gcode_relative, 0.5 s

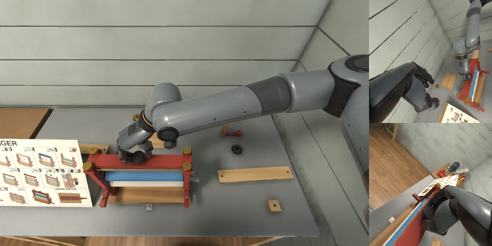R 390 140 293, 1 -1 -100, -17 99 -1, 30, tips 16 23 123, 26 70 124, 6 69 124, -13 41 57. L 375 350 609, 1 -1 -100, -82 57 -1, 37, tips 17 -20 124, 26 -74 125, 6 -74 125, -13 -40 67. Base. Head 0 50. Camera 126 0 770, 64 0 -77, 0 -100 0

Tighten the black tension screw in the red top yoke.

T1 G91 G1 X-2.7 Y1.9 Z-0.2 A0.0 B0.1 C-47.3 S15.1
T1 M100 (thumb) 0.6 -1.2 0.4
T1 M100 (ring) -0.2 1.2 -1.0
T2 G91 G1 X0.0 Y0.0 Z0.0 A0.0 B0.0 C0.0 S37.4
